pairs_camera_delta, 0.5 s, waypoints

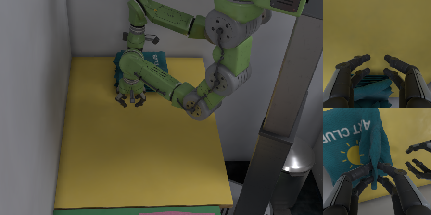R -114 -178 1843, -13 79 59, -8 59 -80, 0, tips 18 -13 146, 18 3 146, -18 3 147, -18 -14 147. L -122 -28 1787, -7 52 85, -100 1 -9, 31, tips 19 24 147, 18 -23 146, -18 -24 146, -18 24 147. Base. Camera 1293, 6 -71 -70

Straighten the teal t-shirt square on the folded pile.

R: position x=+17 y=-37 z=+8 rotation rx=-4.2 ry=+4.3 rz=+6.8 thumb thumb_x=+0 thumb_y=+30 thumb_z=-18 index index_x=+0 index_y=-39 index_z=-32 middle middle_x=+0 middle_y=-43 middle_z=-36 ring ring_x=+0 ring_y=+44 ring_z=-31 | L: position x=+0 y=+0 z=+0 grip=+1 thumb thumb_x=+0 thumb_y=+0 thumb_z=+0 index index_x=+0 index_y=+0 index_z=+0 middle middle_x=+0 middle_y=+0 middle_z=+0 ring ring_x=+0 ring_y=+0 ring_z=+0 | base forward=+0 left=+0 turn_left=+0.0
